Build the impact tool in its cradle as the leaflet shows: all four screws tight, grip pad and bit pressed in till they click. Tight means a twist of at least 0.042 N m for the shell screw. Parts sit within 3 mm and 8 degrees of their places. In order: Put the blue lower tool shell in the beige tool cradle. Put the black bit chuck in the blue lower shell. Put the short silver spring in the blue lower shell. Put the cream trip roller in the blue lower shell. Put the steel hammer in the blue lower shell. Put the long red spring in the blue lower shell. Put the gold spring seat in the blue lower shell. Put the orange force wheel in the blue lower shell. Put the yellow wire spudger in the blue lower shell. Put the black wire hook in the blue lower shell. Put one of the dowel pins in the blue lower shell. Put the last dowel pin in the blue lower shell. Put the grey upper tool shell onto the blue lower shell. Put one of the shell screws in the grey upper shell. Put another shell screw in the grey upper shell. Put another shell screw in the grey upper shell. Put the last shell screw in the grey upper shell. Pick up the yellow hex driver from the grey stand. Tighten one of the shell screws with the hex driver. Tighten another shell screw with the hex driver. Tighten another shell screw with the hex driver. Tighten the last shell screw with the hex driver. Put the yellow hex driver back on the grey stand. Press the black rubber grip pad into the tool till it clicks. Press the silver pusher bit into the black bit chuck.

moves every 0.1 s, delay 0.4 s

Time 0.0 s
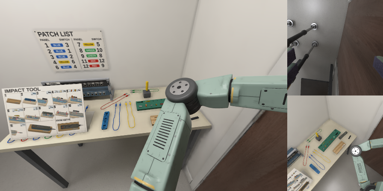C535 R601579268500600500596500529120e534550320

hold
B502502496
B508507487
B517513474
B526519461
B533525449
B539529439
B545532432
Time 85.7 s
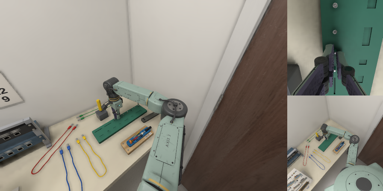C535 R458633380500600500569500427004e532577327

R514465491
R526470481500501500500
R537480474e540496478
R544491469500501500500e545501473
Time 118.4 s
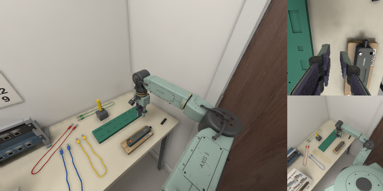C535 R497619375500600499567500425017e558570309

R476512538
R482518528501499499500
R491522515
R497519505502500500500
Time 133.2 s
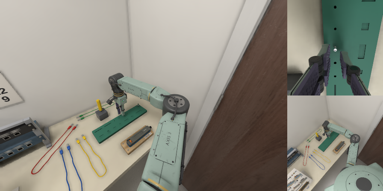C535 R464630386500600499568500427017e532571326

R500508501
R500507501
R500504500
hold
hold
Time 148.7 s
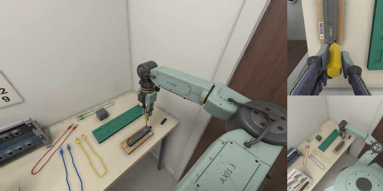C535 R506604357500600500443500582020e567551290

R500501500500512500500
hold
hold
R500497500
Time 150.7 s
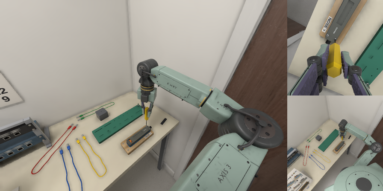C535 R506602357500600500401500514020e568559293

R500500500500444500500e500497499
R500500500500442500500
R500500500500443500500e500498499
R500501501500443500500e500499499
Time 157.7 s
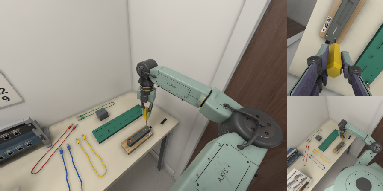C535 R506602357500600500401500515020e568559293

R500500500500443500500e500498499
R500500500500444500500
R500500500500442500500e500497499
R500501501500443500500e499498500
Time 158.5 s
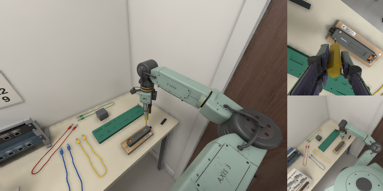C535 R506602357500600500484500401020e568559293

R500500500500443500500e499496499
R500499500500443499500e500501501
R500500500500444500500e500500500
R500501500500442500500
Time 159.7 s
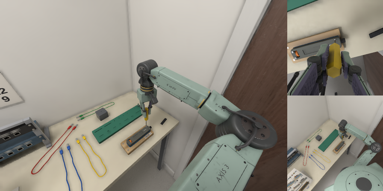C535 R506602357500600500591500542020e568563294

R500504500500512500500e500495498
R500504500500519500500
R500502500500533500500
R501501500500547500500
R500501500500554500500
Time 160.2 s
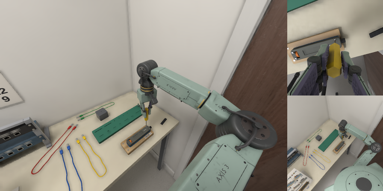C535 R506603357500600500592500539020e568563294

R500501499500555500500
R500501499500555500500
R500501500500555500500
R500501500500555500500e498494498
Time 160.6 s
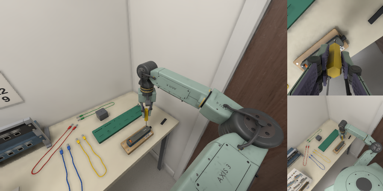C535 R506604357500600500600500493020e568559293

R500501500500555500500
R500501500500556500500e500502501
R500501500500556500500e500501501
R500501500500556500500e500502502
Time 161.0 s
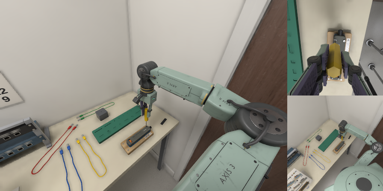C535 R506604357500600500564500423020e567552290

R500501500500555500500e500500500
R500501500500555500500e500498499
R500501500500555500500e500500500
R500501500500556500500e500501501
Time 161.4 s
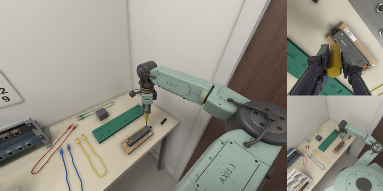C535 R506604357500600500488500401020e567551290

R500501500500555500500e501505502
R500501500500556501500
R500501500500556501500e500502501
R500501500500555500500e500500500
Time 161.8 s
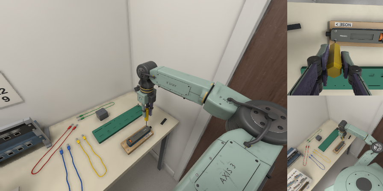C535 R506604357500600500420500440020e567551290

R500501500500555500500e500503502
R500501500500556500500e500501501
R500501500500556500500e499498500
R500501500500556500500e500500500
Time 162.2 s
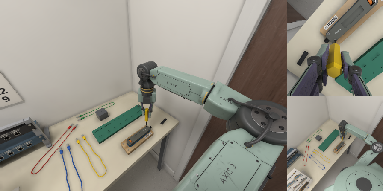C535 R506604357500600500403500526020e567551290

R500501500500555501500
R500501501500555501500e500502501
R500501501500553500500e500502501
R500501500500534500500
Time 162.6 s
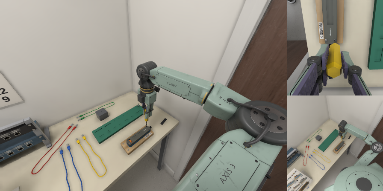C535 R506604357500600500444500583020e567551290

hold
R500501500
hold
hold
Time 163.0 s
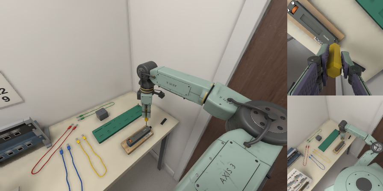C535 R506604357500600500520500598020e566550290

R500497500500499500500
R500493500500497500500
R500493500500495500500
R500497500500491500500
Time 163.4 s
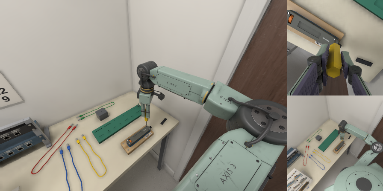C535 R506604357500600500531500595020e566550290

R500500500500473500500
R500500501500455500500
R500500501500446500500
R500500500500444499500
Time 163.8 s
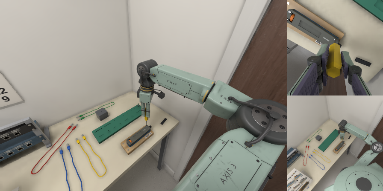C535 R506602357500600500527500596020e566549290

R500500500500444499500
R500500500500443500500e501507503
R500500500500442500500
R500500500500444500500e501504501
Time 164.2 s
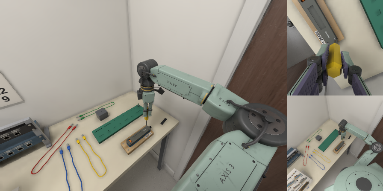C535 R506602357500600500471500596020e567555291

R500501500500443500500e500498499
R500500500500444500500
R500500499500443500500e500497498
R500501500500443500500e500499499
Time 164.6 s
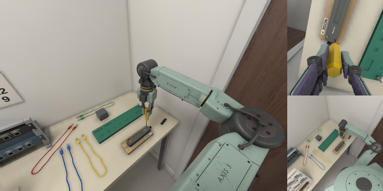C535 R506602357500600500410500544020e568559293

R500500500500443500500e500502501
R500500500500443500500e500500500
R500500500500443500500
R500500500500444500500e499496499
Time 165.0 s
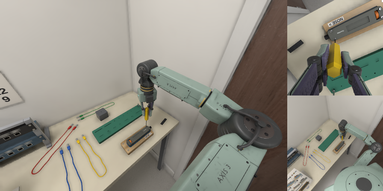C535 R506602357500600500407500464020e568559293

R500500500500444500500e500498499
R500499500500444499500e500501501
R500500500500442500500e500499500
R500501500500443500500
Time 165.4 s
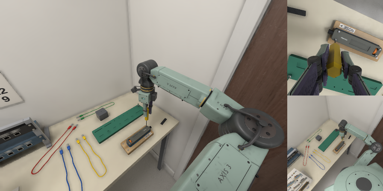C535 R506602357500600500474500403020e568559293

R500500500500442500500e500496498
R500500500500443500500e499498500
R500500500500444499500e499500501
R500500500500444500500e500500500
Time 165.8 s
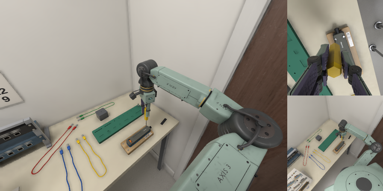C535 R506603357500600500544500410020e568559293

R500500500500442500500
R500500500500446500500e501509503
R500501500500465500500
hold
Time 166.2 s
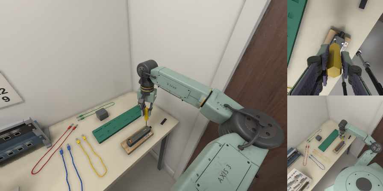C535 R506603357500600500596500471020e568559293

hold
hold
R500501500500502500500
R499502500500505500500
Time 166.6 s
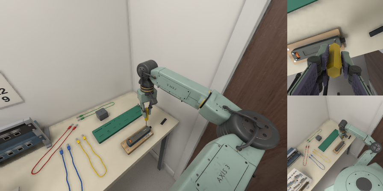C535 R506603357500600500591500541020e568562294

R499503500500512500500
R500504500500520500500
R501503500500534500500
R500501500500547500500
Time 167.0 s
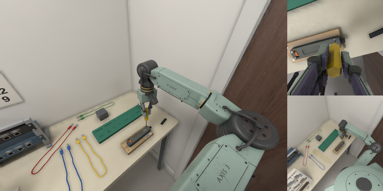C535 R506603357500600500591500540020e568562294

R500501500500554500500
R500501500500554500500
R500501500500555500500e496480493
R500501500500556500500e496482494
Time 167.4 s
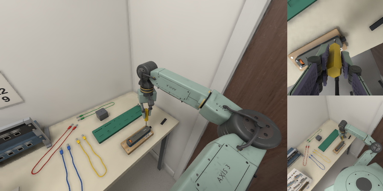C535 R506604357500600500599500512020e568560293

R500501500500556500500e499495498
R500501500500555500500
R500501500500555500500e500502501
R500501500500556500500e500500500
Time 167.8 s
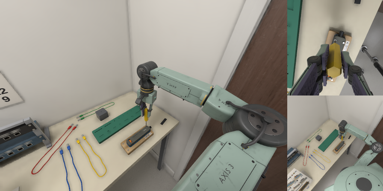C535 R506604357500600500579500438020e567553291

R500501500500555500500e501503501
R500501500500555500500e501501500
R500501500500555500500e500498499
R500501500500556500500e500501500
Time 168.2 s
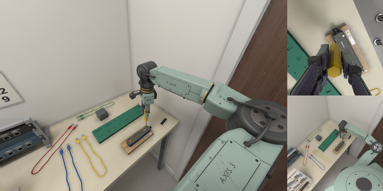C535 R506604357500600500508500400020e567551290

R500501500500556500500e500502501
R500501500500556500500e501505502
R500501500500556500500
R500501500500555500500e500502501
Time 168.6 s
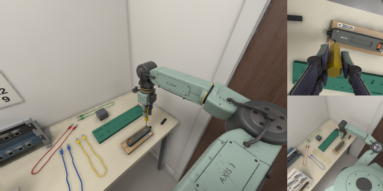C535 R506604357500600500427500432020e567551290

R500501500500556500500e500500500
R500501500500555500500e500502501
R500501500500556501500e500500500
R500501500500555500500e499498500
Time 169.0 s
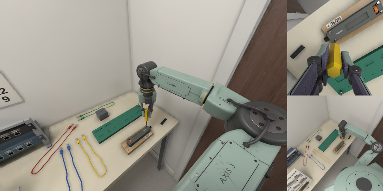C535 R506604357500600500400500506020e567551290

R499501500500556500500e500501501
R499501500500556500500
R500501500500555501500e500502501
R500501500500552501500e501503500
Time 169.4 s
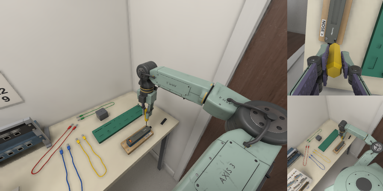C535 R506604357500600500428500569020e567551290

R500501501500534500500
hold
R500501500500502500500
hold
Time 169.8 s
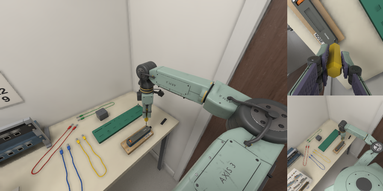C535 R506604357500600500511500599020e567550290

R500500500
R500497500500498500500
R500493500500497500500
R500493500500495500500
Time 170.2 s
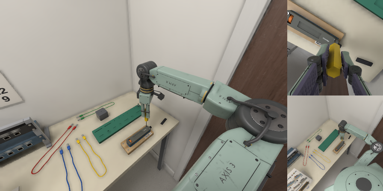C535 R506604357500600500531500595020e566549290

R500497500500490500500
R500500500500473500500
R500500500500455500500
R500500501500446500500
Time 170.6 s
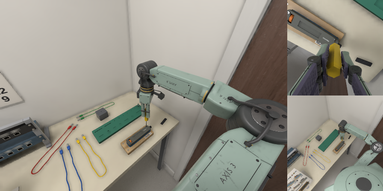C535 R506603357500600500529500596020e566549289

R500500500500443500500e503522509
R499500500500443500500
R499500500500442500500e500505503
R500500500500443500500
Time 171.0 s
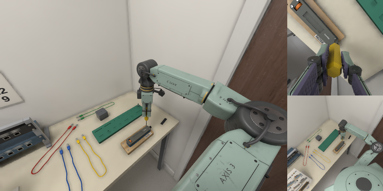C535 R506602357500600500482500598020e567554291

R501500500500443500500e500502501
R500501500500444500500e500498499
R500500500500443500500
R500500500500444500500e500496498
